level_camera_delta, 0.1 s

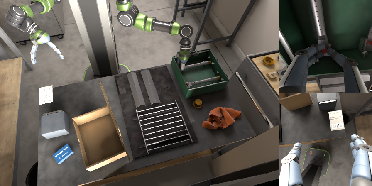R -495 763 661, 10 87 -49, -98 0 -21, 126, tips 0 -75 146, 12 74 147, -12 74 147. L 260 918 728, 0 100 0, 1 0 -100, 4, tips 0 11 145, 12 -9 147, -12 -10 146. Base. Camera 982, 0 86 51, 100 0 0

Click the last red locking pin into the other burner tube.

R500500500 L500498500500500500496t500492497i500506498m500507497 B500500500
